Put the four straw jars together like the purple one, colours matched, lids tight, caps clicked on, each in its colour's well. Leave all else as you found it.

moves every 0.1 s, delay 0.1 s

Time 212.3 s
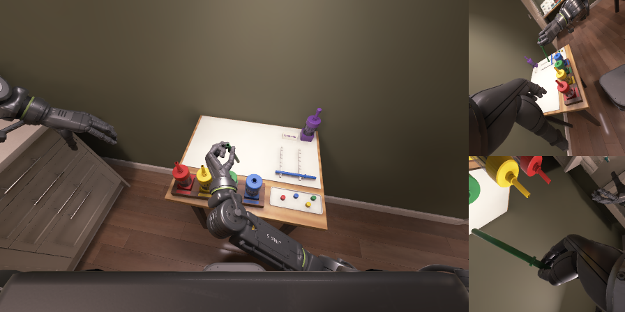C555 R496601326548500588412501548006t512530604i517549606m504548604r492533556l482533550e559626248 L403598327500600500404500473081t513510603i518411604m503410605r489410602l476412586e374544250 E500555

hold
hold
hold
R503498500490497506500
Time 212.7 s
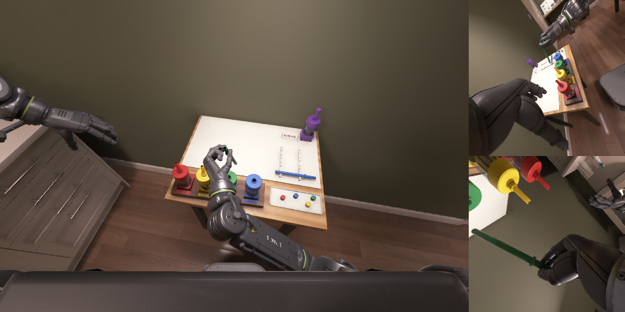C555 R494604326545500589411501545006t512530604i517549606m504548604r492533556l482533550e559626247 L403598327499600500404500473081t513510603i518411604m503410605r489410602l476412586e373544250 E500555

R504496501482495510500
R504495501480494511500
R503495500483495509500
R502496499488496507500
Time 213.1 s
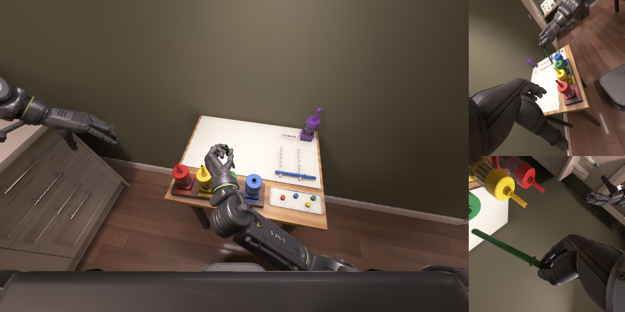C555 R495604326541515590409500542006t512530604i517549606m504548604r492533556l482533550e559626248 L403598327499600500404500473081t513510603i518411604m503410605r489410602l476412586e373544250 E500555

R502497499490497505500
R502497499491498505500
R502498500491498504500
hold
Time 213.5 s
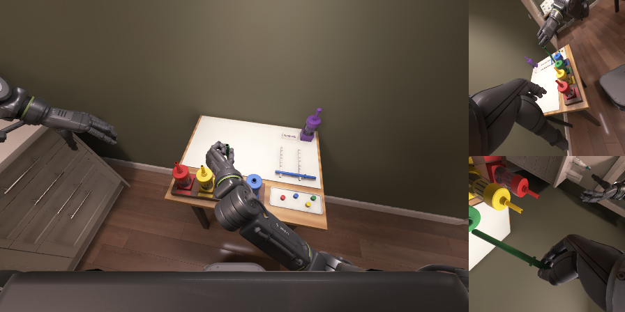C555 R495603326536529589408499538006t512530604i517549606m504548604r492533556l482533550e558626250 L403598327499600500404500473081t513510603i518411604m503410605r489410602l476412586e373544250 E500555

hold
R501499499
hold
hold
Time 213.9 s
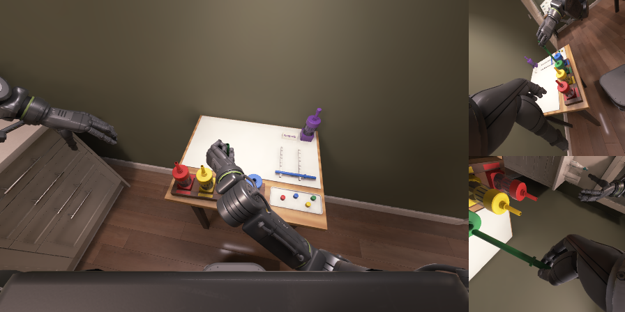C555 R495603326534535587407499537006t512530604i517549606m504548604r492533556l482533550e557626250 L403598327499600500404500473081t513510603i518411604m503410605r489410602l476412586e373544250 E500555

R501501498499500501500
R501503498
R501505498
R501505498
R501504498
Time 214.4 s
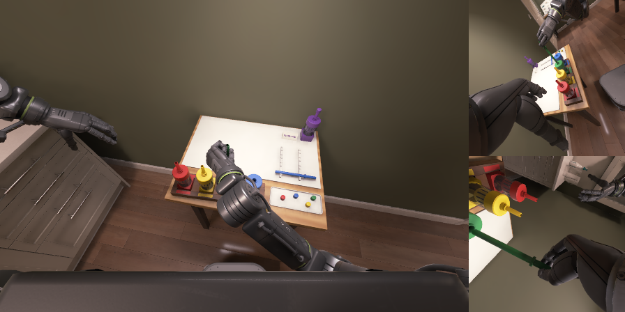C555 R495604326534536587407499537006t512530604i517549606m504548604r492533556l482533550e557626250 L403598327499600500404500473081t513510603i518411604m503410605r489410602l476412586e373544250 E500555

hold
hold
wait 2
R501504499
R501507498
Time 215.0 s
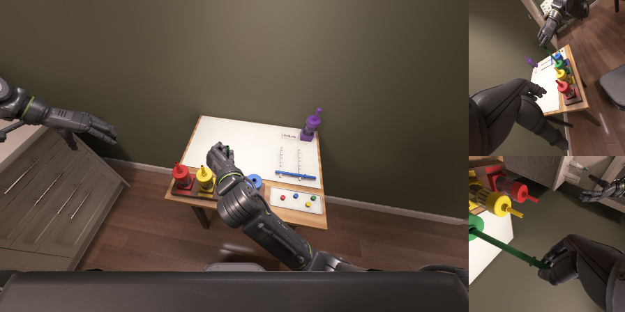C555 R495605326534536587407499537006t512530604i517549606m504548604r492533556l482533550e557626249 L403598327499600500404500473081t513510603i518411604m503410605r489410602l476412586e373544250 E500555

R501507498
hold
hold
hold
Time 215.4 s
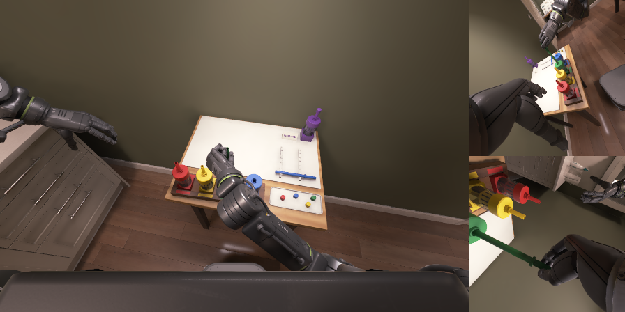C555 R495607326534536587407499537006t512530604i517549606m504548604r492533556l482533550e558626248 L403598327499600500404500473081t513510603i518411604m503410605r489410602l476412586e373544250 E500555

hold
R502513500
R502527500
R502541500
R502549499
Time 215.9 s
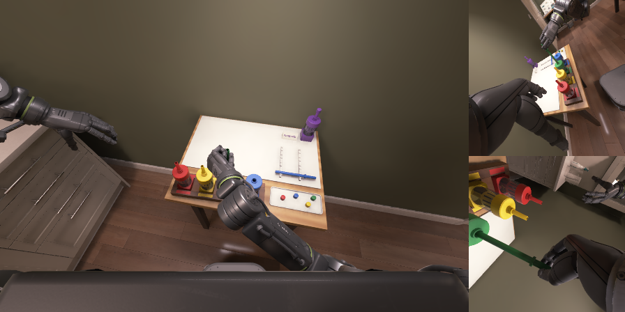C555 R495610326534536587407499537006t512530604i517549606m504548604r492533556l482533550e559626247 L403598327499600500404500473081t513510603i518411604m503410605r489410602l476412586e373544250 E500555

R502552499
R502553499e511500487
R501548499
R501541498499499500500
